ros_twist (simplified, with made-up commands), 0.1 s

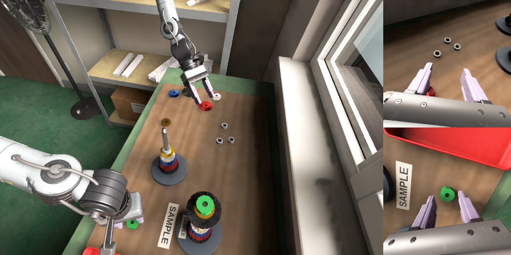R 321 -199 55, 0 1 -100, -80 -60 0, 45. L 357 290 113, 66 -40 -64, -52 -86 0, 59. Base. Camera 516 -263 615, -23 60 -77, 92 38 2

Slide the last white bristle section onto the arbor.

right_twist: {linear: {x: 0.000, y: 0.000, z: 0.000}, angular: {x: 0.00, y: 0.00, z: 0.00}}
right_gripper: {position: 0.045}
left_twist: {linear: {x: 0.033, y: 0.221, z: -0.061}, angular: {x: 0.00, y: 0.01, z: 0.33}}
left_gripper: {position: 0.059}
cmd_vel: {linear: {x: 0.000, y: 0.000}, angular: {z: 0.00}}
